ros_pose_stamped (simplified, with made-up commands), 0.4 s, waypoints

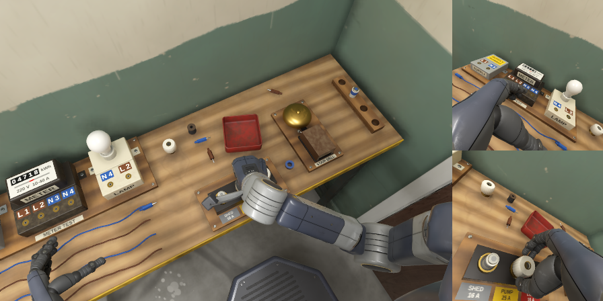R 402 -2 82, -1 0 -100, 96 -29 -1, 40, tips 14 19 124, 24 73 125, 6 74 125, -10 43 56, -22 42 51. L 401 402 171, 56 -60 -57, -73 -69 0, 96, tips 15 12 123, 21 -106 124, 4 -106 125, -13 -107 122, -28 -104 102. Base. Camera 169 142 854, 39 -17 -90, -45 -89 -2
right_pose: {position: {x: 0.4023, y: -0.0020, z: 0.0819}, orientation: {x: -0.804, y: -0.595, z: 0.004, w: 0.001}}
right_gripper: {position: 0.0397}
right_thumb: {thumb_x: 0.0138, thumb_y: 0.0192, thumb_z: 0.1243}
right_index: {index_x: 0.0239, index_y: 0.0734, index_z: 0.1251}
right_middle: {middle_x: 0.0064, middle_y: 0.0744, middle_z: 0.1253}
right_ring: {ring_x: -0.0099, ring_y: 0.0429, ring_z: 0.0560}
right_little: {little_x: -0.0218, little_y: 0.0420, little_z: 0.0511}
left_pose: {position: {x: 0.4007, y: 0.4016, z: 0.1708}, orientation: {x: 0.815, y: -0.350, z: 0.423, w: 0.185}}
left_gripper: {position: 0.0960}
left_thumb: {thumb_x: 0.0150, thumb_y: 0.0120, thumb_z: 0.1231}
left_index: {index_x: 0.0211, index_y: -0.1057, index_z: 0.1242}
left_middle: {middle_x: 0.0040, middle_y: -0.1062, middle_z: 0.1253}
left_ring: {ring_x: -0.0126, ring_y: -0.1069, ring_z: 0.1215}
left_little: {little_x: -0.0281, little_y: -0.1044, little_z: 0.1022}
base: {forward: 0.0000, left: 0.0000, turn_left: 0.000}

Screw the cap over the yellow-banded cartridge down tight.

right_pose: {position: {x: 0.4020, y: -0.0026, z: 0.0819}, orientation: {x: -0.493, y: -0.870, z: -0.001, w: 0.001}}
right_gripper: {position: 0.0408}
right_thumb: {thumb_x: 0.0148, thumb_y: 0.0182, thumb_z: 0.1243}
right_index: {index_x: 0.0239, index_y: 0.0744, index_z: 0.1251}
right_middle: {middle_x: 0.0064, middle_y: 0.0741, middle_z: 0.1253}
right_ring: {ring_x: -0.0098, ring_y: 0.0401, ring_z: 0.0618}
right_little: {little_x: -0.0208, little_y: 0.0394, little_z: 0.0581}
left_pose: {position: {x: 0.4004, y: 0.4013, z: 0.1710}, orientation: {x: 0.816, y: -0.350, z: 0.423, w: 0.184}}
base: {forward: -0.0001, left: 0.0000, turn_left: 0.000}
